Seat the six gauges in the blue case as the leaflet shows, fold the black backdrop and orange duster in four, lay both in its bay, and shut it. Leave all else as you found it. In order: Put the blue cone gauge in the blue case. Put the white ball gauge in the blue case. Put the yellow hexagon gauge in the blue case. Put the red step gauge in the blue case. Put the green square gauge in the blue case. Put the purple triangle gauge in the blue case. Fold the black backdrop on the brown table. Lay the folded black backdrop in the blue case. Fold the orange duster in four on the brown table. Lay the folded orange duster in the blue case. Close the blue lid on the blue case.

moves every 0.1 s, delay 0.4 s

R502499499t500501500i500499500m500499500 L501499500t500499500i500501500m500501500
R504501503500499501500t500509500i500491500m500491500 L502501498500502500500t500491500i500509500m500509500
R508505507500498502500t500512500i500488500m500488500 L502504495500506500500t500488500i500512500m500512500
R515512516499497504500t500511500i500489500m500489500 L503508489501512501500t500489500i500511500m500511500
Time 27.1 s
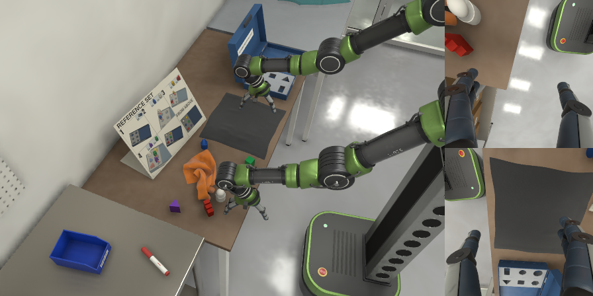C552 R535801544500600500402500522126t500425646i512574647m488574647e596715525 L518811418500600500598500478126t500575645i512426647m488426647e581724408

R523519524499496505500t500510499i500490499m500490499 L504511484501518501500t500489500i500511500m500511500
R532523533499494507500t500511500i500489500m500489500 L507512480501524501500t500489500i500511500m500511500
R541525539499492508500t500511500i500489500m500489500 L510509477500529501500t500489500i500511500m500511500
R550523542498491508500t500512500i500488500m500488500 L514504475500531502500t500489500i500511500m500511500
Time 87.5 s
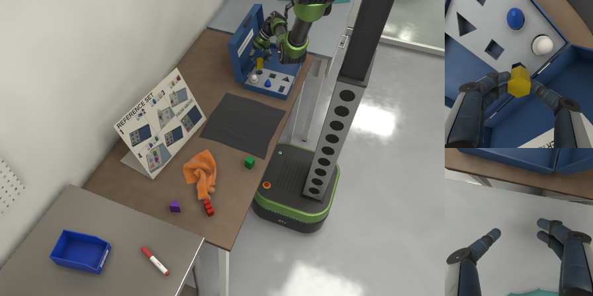C552 R597807731476597495404477515060t500461645i512538646m488538646e608741652 L544815644502600501401502483028t500523644i512479646m488478646e567736564

hold
hold
hold
L501503498502500501500
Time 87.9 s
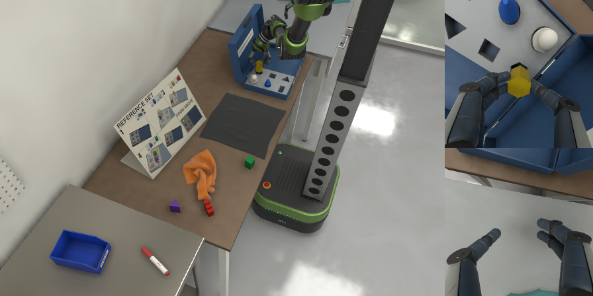C552 R597807731476597495404477515060t500461645i512538646m488538646e608741652 L544820645502600500401502487028t500523644i512479646m488478646e567736565

L502506497503500501500
L503509497
L502509498
L501509498
L500510499
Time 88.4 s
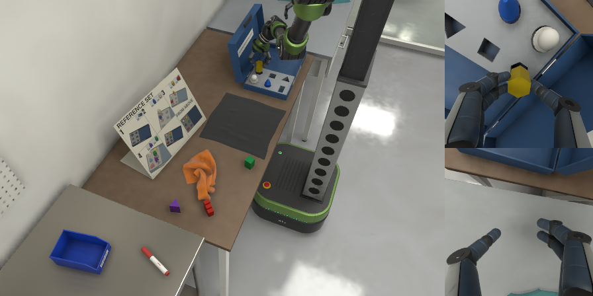C552 R597807731476597495404477515060t500461645i512538646m488538646e608741652 L545821645502600501401502487028t500523644i512479646m488478646e567736565

L500511499
L500512499
L501509498
hold
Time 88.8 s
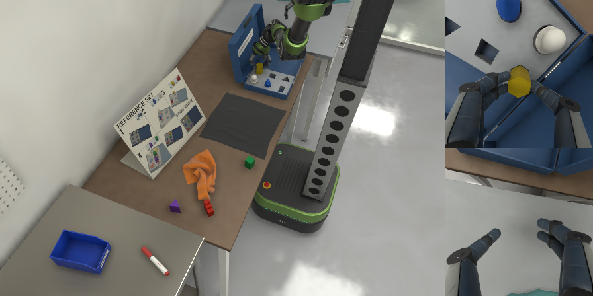C552 R597807731476597495404477515060t500461645i512538646m488538646e608741652 L545825644501600503401502487028t500523644i512479646m488478646e567736565

hold
hold
Lt500485496i500513496m500513496
Lt500495499i500504499m500505499
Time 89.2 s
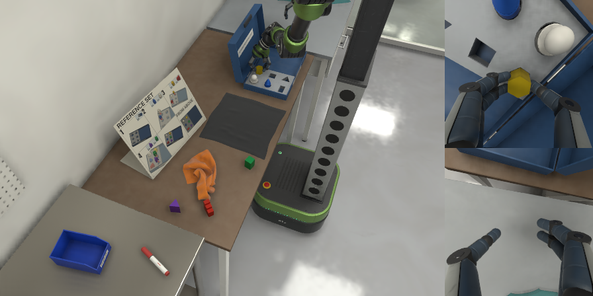C552 R597807731476597495404477515060t500461645i512538646m488538646e608741652 L545828645501600503401502487028t500523644i512479646m488478646e567735567

Lt500501500i500499500m500499500
Lt500502500i500498500m500498500
Lt500503500i500497500m500497500
Lt500503500i500496500m500496500
Lt500505500i500495500m500494500
Lt500503500
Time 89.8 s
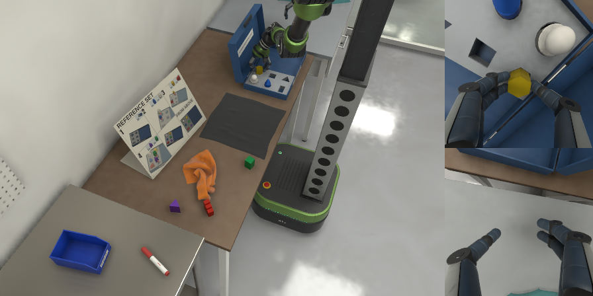C552 R597807731476597495404477515060t500461645i512538646m488538646e608741652 L545828645501600503401502487033t500526645i512476646m488476647e567735567

Lm500497500
hold
L500498499
L500492499
L500484499
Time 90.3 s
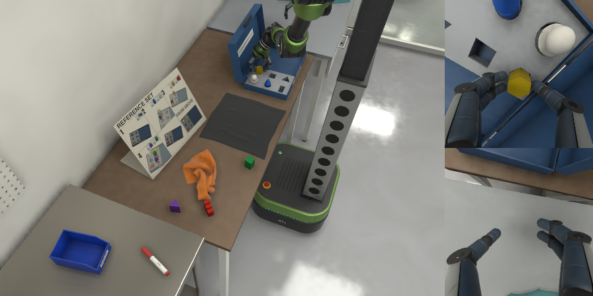C552 R597807731476597495404477515060t500461645i512538646m488538646e608741652 L545828644501600503401502487041t500530645i512472646m488471647e567735567

L500473499
L500467498t500501501i500499501
L498472495501496500500
L496483489502491501500i500499500
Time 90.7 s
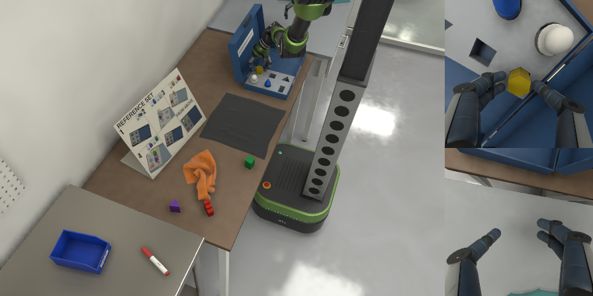C552 R597807731476597495404477515060t500461645i512538646m488538646e608741652 L545826645501600503401502487042t500530645i512471646m488470647e567735566

L492491482503484501500
L488494476504477501500
L484494471505471500500
L483494467506468500500
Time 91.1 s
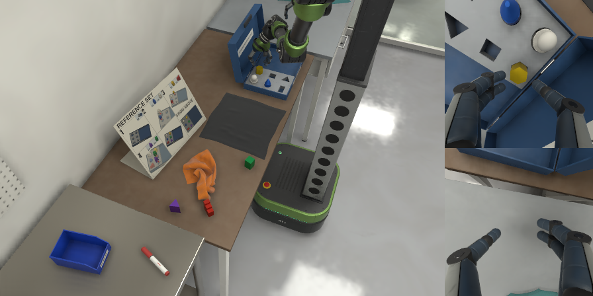C552 R597807731476597495404477515060t500461645i512538646m488538646e608741652 L545817644501600503401502485044t500531646i512470647m488470647e567737562

L482494465506466500500
L482495464506466499500
L482496464506466499500
L483498464506466498500
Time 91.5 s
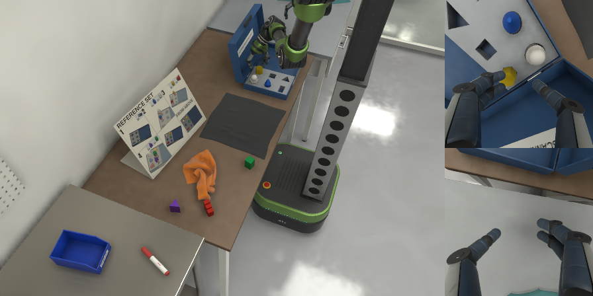C552 R597807731476597495404477515060t500461645i512538646m488538646e608741652 L539815635498600510412503453044t500531646i512470647m488470647e567740554

L484500464506466497500
L485501464506465496500
L485503463506465496500
L486504463506466496500
